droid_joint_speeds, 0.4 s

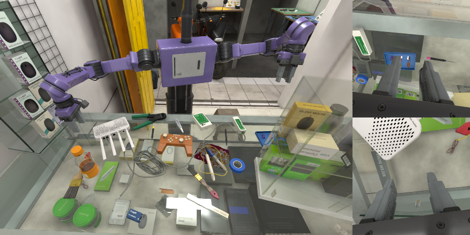R joints 148 97 47 90 -47 -134 144, 398 -596 1085, 0 1 -100, 98 -18 0, 50. L joints 123 84 88 111 -30 -129 57, 435 385 1223, 24 -9 -97, 34 94 0, 34. Torso joints 815. Base. Camera 1011 -256 1608, -73 15 -67, 20 98 -1

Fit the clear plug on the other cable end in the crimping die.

[-0.04, -0.14, -0.11, -0.66, -0.20, 0.32, -0.33, 0.47, 0.00, 0.00, 0.00, 0.00, 0.00, 0.00, 0.00, 0.63, 0.000, 0.000, 0.000, 0.000]
